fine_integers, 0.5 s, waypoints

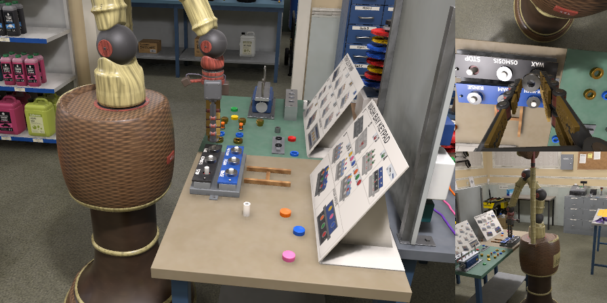R 368 -53 937, 0 2 -100, -27 96 2, 34. Base. Camera 736 -1305 1498, -22 87 -43, 97 26 2
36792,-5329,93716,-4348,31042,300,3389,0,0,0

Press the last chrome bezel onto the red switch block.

38830,-17546,93783,-4351,31071,26,0,-5,-2,0
